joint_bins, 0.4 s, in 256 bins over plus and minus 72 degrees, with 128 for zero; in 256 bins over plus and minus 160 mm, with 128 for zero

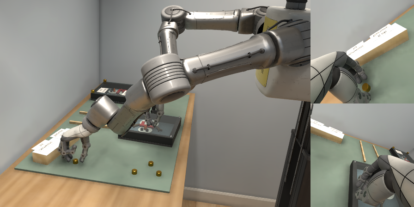R joints 86 26 -101 110 -133 87 -38, 508 -19 103, 6 10 -99, 88 -47 0, 5, tips 17 40 134, 26 61 136, 7 61 135, -11 44 71. L joints 69 43 -105 82 30 -39 96, 748 199 30, 0 0 -100, -100 0 0, 30, tips 15 -28 134, 26 -74 135, 6 -74 136, -11 -44 71. Torso joints 803. Base. Camera 353 1172 635, 12 -93 -35, -99 -15 6

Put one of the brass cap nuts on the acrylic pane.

128 128 128 128 128 128 128 12 128 128 128 128 128 128 128 128 128 128 128 128 127 127 128 126 129 129 127 72 128 127 128 128 129 128 128 129 128 128 128 128 128 128 128 128
